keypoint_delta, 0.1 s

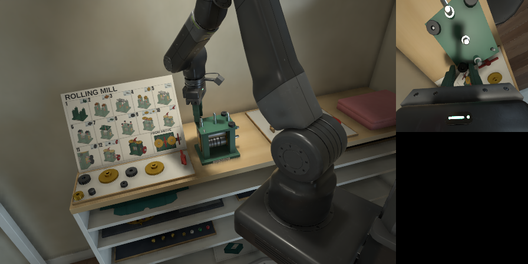R -40 474 821, 0 100 -1, -23 -1 -97, 31. Camera 629, -5 55 83, 100 9 0

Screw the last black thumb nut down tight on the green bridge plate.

R499470497497499502499500502
